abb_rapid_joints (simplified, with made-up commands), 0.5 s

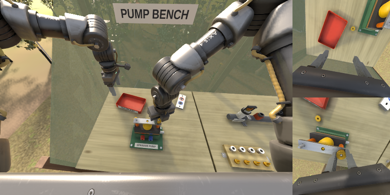R joints 121 1 -120 130 -49 8 -168, 357 -64 195, 0 0 -100, 35 -94 0, 27. L joints 118 21 -117 102 -69 22 74, 528 172 256, 0 0 -100, -100 9 0, 78. Torso joints 778. Base. Head 0 50. Camera 127 1 650, 64 0 -77, 0 -100 0
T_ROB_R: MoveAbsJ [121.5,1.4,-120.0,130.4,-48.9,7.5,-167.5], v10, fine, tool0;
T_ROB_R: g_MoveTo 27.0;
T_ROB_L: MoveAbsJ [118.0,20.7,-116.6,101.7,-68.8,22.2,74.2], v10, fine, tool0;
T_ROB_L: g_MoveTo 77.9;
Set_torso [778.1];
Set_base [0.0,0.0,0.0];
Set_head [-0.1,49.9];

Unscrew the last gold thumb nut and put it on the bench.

T_ROB_R: MoveAbsJ [121.6,1.5,-119.9,130.4,-48.9,7.7,-167.1], v10, fine, tool0;
T_ROB_R: g_MoveTo 39.0;
T_ROB_L: MoveAbsJ [118.0,20.7,-116.6,101.7,-68.8,22.2,74.1], v10, fine, tool0;
Set_base [0.2,0.0,0.0];
